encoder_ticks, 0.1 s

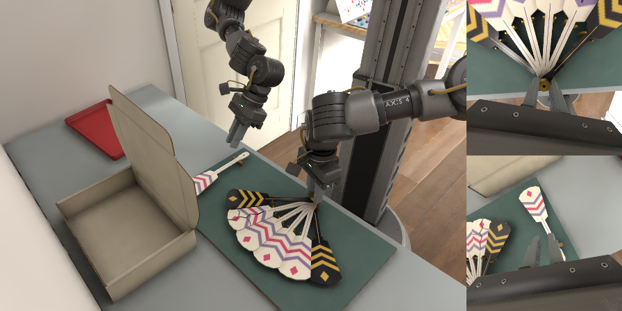R joints 17 33 -59 109 -18 -85 -77, 432 -222 117, 46 -20 -87, -41 -91 0, 16. L joints 45 4 -77 66 -75 -44 -66, 425 33 61, 0 0 -100, -45 -89 0, 20. Torso joints 930. Base. Camera 1000 286 705, -57 -51 -64, -63 77 -5
2243,2424,1374,3288,1848,1077,1169,16,2556,2088,1168,2802,1194,1545,1300,20,930,0,0,2048

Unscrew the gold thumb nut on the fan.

2243,2424,1374,3288,1849,1077,1170,16,2516,2082,1253,2790,1168,1481,1601,0,930,0,0,2048
